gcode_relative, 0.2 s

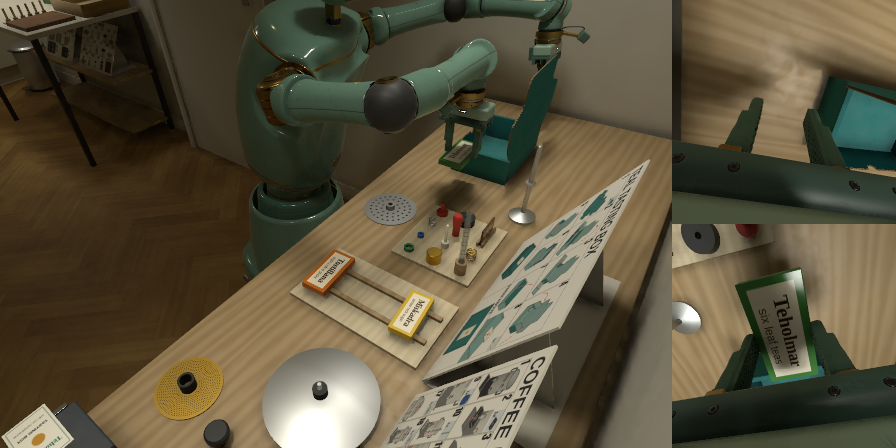R 532 -95 121, 0 -1 -100, -96 28 0, 56. L 698 293 133, 12 -17 -98, -28 -95 14, 44. Base. Camera 625 -1056 666, -32 70 -63, 93 37 -6

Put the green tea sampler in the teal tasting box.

T1 G91 G1 X13.3 Y42.3 Z-1.1 A0.0 B0.0 C0.0 S50.3
